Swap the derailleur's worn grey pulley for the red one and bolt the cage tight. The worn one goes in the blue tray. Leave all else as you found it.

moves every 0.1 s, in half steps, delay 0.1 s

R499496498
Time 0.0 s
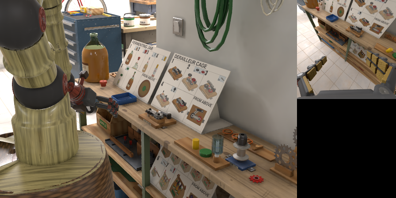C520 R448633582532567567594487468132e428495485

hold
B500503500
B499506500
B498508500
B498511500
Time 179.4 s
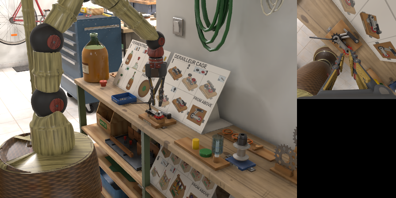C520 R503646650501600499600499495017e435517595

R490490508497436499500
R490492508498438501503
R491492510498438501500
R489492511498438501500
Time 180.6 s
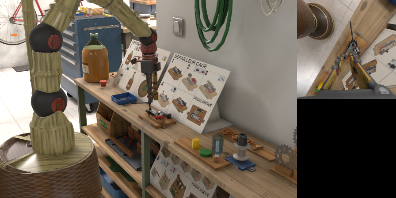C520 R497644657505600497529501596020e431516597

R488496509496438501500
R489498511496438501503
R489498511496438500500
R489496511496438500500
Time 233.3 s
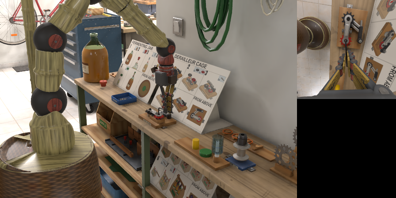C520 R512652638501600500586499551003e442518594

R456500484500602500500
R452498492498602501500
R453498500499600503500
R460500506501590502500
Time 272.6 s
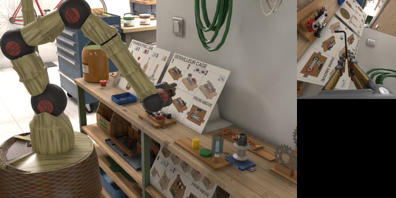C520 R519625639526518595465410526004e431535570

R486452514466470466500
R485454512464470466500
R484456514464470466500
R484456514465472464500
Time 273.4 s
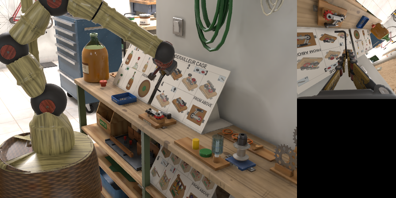C520 R513609646508555583417457536004e416525571

R483458517467474463500
R483458517467474463500
R482458520469472462500
R482458520470472460500
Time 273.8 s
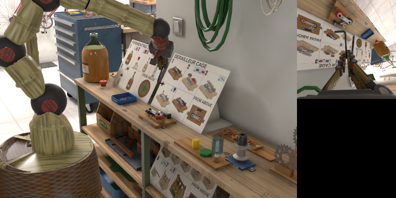C520 R510601650510570571404487526004e408521570

R480458520470474460500
R478458521470474460500
R479456523472472459500
R479458525472472459500
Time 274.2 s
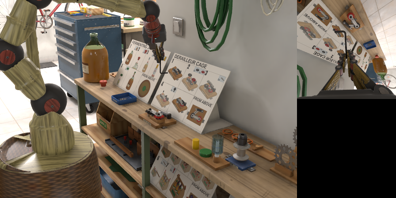C520 R506594655519580558402519506004e402519568

R479460525475472460500
R477458525476472460500
R476460526476472460500
R476460528478472459500
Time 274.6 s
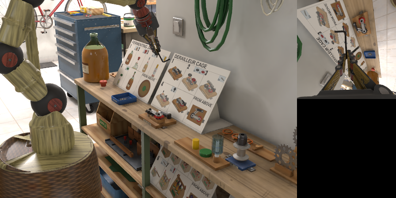C520 R502586661532582548412544482004e397518564

R478464527479472461500
R482470520484478470500
R486480514490486478500
R491490505496492489500
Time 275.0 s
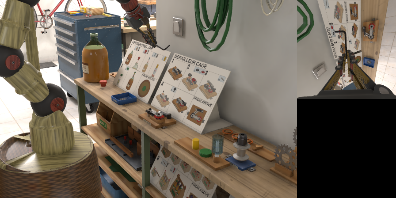C520 R498581665543579544428559464004e395518561

R496494501499496496500
hold
R499496496
hold
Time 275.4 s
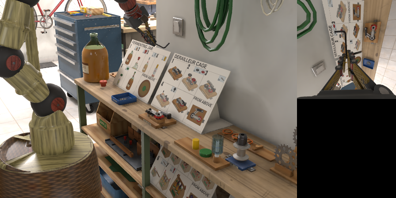C520 R498581666543579544429560462004e395518561

hold
hold
R497496497
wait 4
B499502500
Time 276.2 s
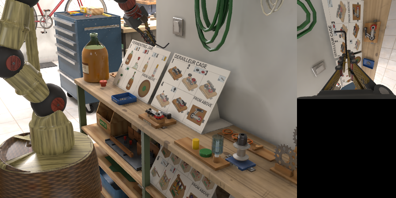C520 R498581666543579544429560462004e395518560

B498506500
B497511500
B496516500
B494521500
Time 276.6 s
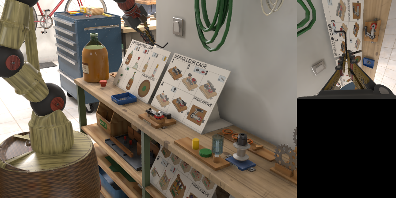C520 R496581669543579544429560462004e393518564

Re506486504 B493525500
Re503486503 B491529500
B490534500
B489538499
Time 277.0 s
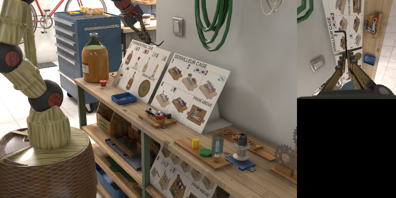C520 R491580679543579544429560462004e388516574

B488542499
B487545500
B486549500
B485552500
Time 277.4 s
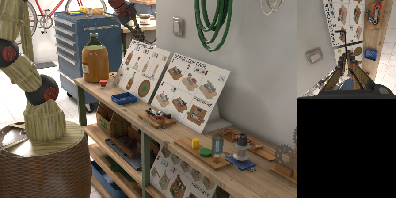C520 R482581696543579544429560462004e380516591

B485555499
B484557500
B483558500
B482560500
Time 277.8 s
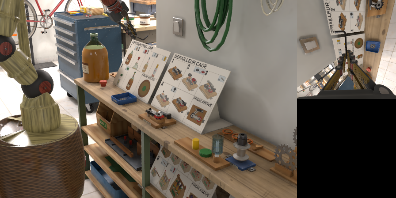C520 R472581717543579544429560462004e369516612

B482562499
B482563499
B482563499
B482563500
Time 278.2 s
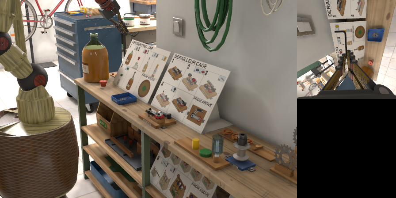C520 R460581740543579544429560462004e357516635

B482563500
B482562500
B482562499
B483560499
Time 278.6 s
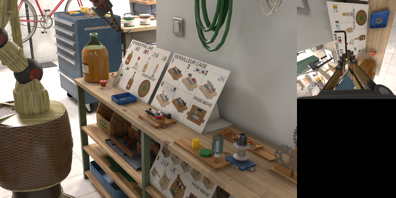C520 R449581762543579544429560463004e346516658

B484559500
B484556500
B484554500
B485551500
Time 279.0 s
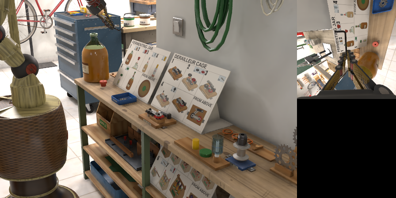C520 R438581784543579544429560463004e335516679

B486549500
B487545499
B488542499
B489538500
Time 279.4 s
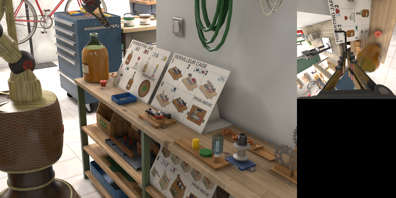C520 R430581801543579544429560463004e326516696

B490534500
B492529500
B493524500
B494520500
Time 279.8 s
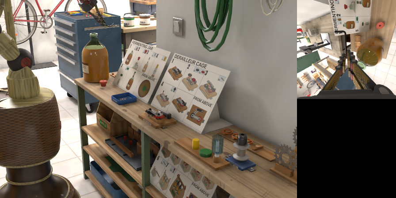C520 R424581812543579544429560463004e321517707

B496516500
B497511500
B498506500
hold
